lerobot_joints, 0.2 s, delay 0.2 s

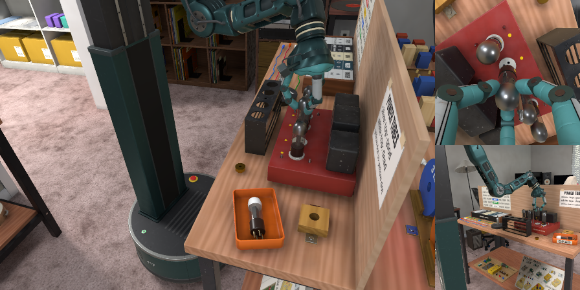R joints 2 20 93 -27 -84 -139, 532 -66 174, 0 1 -100, -68 74 1, 24, tips 0 -20 151, 17 10 151, -18 10 151. Torso joints 828. Camera 712 -711 558, -45 65 -61, 85 53 -6
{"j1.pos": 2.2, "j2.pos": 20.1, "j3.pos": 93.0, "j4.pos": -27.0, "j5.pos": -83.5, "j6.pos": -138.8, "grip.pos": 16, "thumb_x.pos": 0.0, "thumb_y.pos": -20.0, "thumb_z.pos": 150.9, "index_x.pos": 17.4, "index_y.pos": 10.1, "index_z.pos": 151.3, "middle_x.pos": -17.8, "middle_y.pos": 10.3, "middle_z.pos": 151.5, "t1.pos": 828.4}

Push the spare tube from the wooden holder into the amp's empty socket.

{"j1.pos": 2.2, "j2.pos": 19.0, "j3.pos": 91.2, "j4.pos": -27.4, "j5.pos": -80.7, "j6.pos": -136.8, "grip.pos": 6, "thumb_x.pos": 0.0, "thumb_y.pos": 7.0, "thumb_z.pos": 134.7, "index_x.pos": -16.9, "index_y.pos": -9.5, "index_z.pos": 124.8, "middle_x.pos": 16.7, "middle_y.pos": -9.4, "middle_z.pos": 124.1, "t1.pos": 828.5}
